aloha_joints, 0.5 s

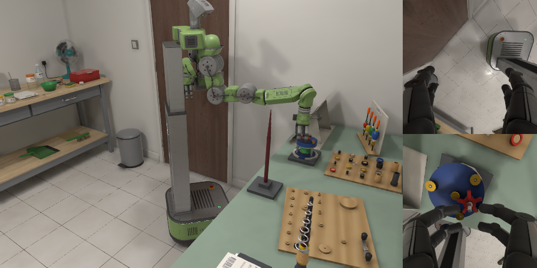R joints 35 13 72 18 46 -129 123, 501 -496 127, 0 0 -100, -39 -92 0, 30, tips 18 -23 131, 18 23 131, -18 22 130, -18 -22 130. L joints 99 -59 95 77 119 148 110, 37 472 124, 0 0 -100, 0 -100 0, 126, tips 18 74 147, 18 -74 147, -18 -74 147, -18 74 147. Torso joints 706. Base. Camera -283 -1812 820, 16 90 -41, 98 -19 -3
[1.731, -1.031, 1.654, 1.346, 2.085, 2.590, 1.925, 1.00, 0.018, 0.074, 0.147, 0.018, -0.074, 0.147, -0.018, -0.074, 0.147, -0.018, 0.074, 0.147, 0.617, 0.229, 1.249, 0.313, 0.804, -2.244, 2.154, 0.24, 0.018, -0.023, 0.131, 0.018, 0.023, 0.131, -0.018, 0.022, 0.130, -0.018, -0.022, 0.130, 0.706, 0.000, 0.000, 0.000]

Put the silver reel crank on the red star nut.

[1.731, -1.040, 1.666, 1.339, 2.091, 2.583, 1.931, 1.00, 0.018, 0.074, 0.147, 0.018, -0.074, 0.147, -0.018, -0.074, 0.147, -0.018, 0.074, 0.147, 0.617, 0.254, 1.293, 0.295, 0.862, -2.332, 2.212, 0.23, 0.018, -0.023, 0.131, 0.018, 0.023, 0.131, -0.018, 0.022, 0.131, -0.018, -0.022, 0.130, 0.705, 0.000, 0.000, 0.000]
